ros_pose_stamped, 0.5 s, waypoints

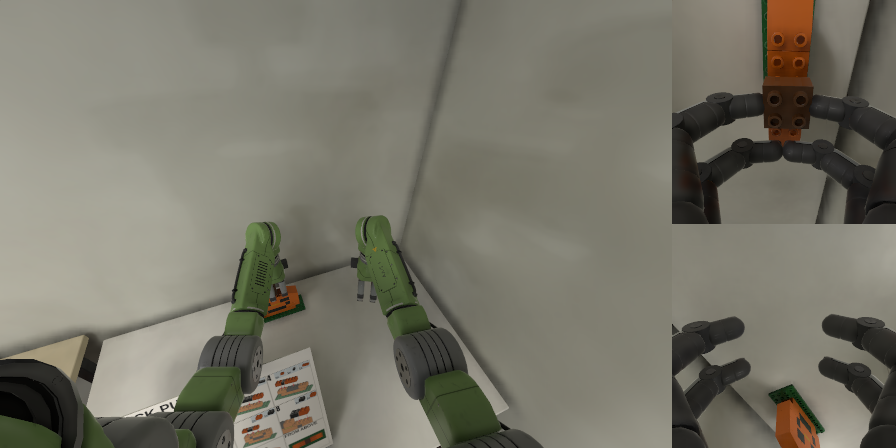R 594 -24 906, 1 -1 -100, -100 -1 -1, 54, tips 18 -35 135, 18 35 135, -18 35 135, -18 -35 136. L 570 266 868, -1 0 -100, 88 48 0, 26, tips 18 23 131, 18 -19 131, -18 -8 127, -18 7 127. Base. Camera 117 11 1626, 72 9 -69, 13 -99 0
right_pose: {position: {x: 0.5943, y: -0.0239, z: 0.9056}, orientation: {x: -0.711, y: 0.704, z: -0.008, w: 0.002}}
right_gripper: {position: 0.0541}
right_thumb: {thumb_x: 0.0185, thumb_y: -0.0352, thumb_z: 0.1354}
right_index: {index_x: 0.0184, index_y: 0.0349, index_z: 0.1354}
right_middle: {middle_x: -0.0184, middle_y: 0.0351, middle_z: 0.1349}
right_ring: {ring_x: -0.0184, ring_y: -0.0355, ring_z: 0.1356}
left_pose: {position: {x: 0.5703, y: 0.2657, z: 0.8683}, orientation: {x: -0.509, y: -0.861, z: 0.000, w: 0.003}}
left_gripper: {position: 0.0259}
left_thumb: {thumb_x: 0.0184, thumb_y: 0.0226, thumb_z: 0.1310}
left_index: {index_x: 0.0184, index_y: -0.0193, index_z: 0.1315}
left_middle: {middle_x: -0.0184, middle_y: -0.0079, middle_z: 0.1265}
left_ring: {ring_x: -0.0184, ring_y: 0.0069, ring_z: 0.1266}
base: {forward: 0.0000, left: 0.0000, turn_left: 0.000}

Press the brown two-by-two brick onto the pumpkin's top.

right_pose: {position: {x: 0.5941, y: -0.0237, z: 0.9057}, orientation: {x: -0.711, y: 0.703, z: -0.008, w: 0.002}}
right_gripper: {position: 0.0540}
right_thumb: {thumb_x: 0.0192, thumb_y: -0.0351, thumb_z: 0.1347}
right_index: {index_x: 0.0184, index_y: 0.0350, index_z: 0.1349}
right_middle: {middle_x: -0.0184, middle_y: 0.0357, middle_z: 0.1349}
right_ring: {ring_x: -0.0184, ring_y: -0.0354, ring_z: 0.1357}
left_pose: {position: {x: 0.5701, y: 0.2647, z: 0.8641}, orientation: {x: -0.512, y: -0.859, z: 0.001, w: -0.002}}
left_gripper: {position: 0.0110}
left_thumb: {thumb_x: 0.0182, thumb_y: 0.0137, thumb_z: 0.1268}
left_index: {index_x: 0.0184, index_y: -0.0058, index_z: 0.1254}
left_middle: {middle_x: -0.0184, middle_y: -0.0076, middle_z: 0.1263}
left_ring: {ring_x: -0.0184, ring_y: 0.0063, ring_z: 0.1265}
base: {forward: 0.0000, left: -0.0001, turn_left: 0.000}
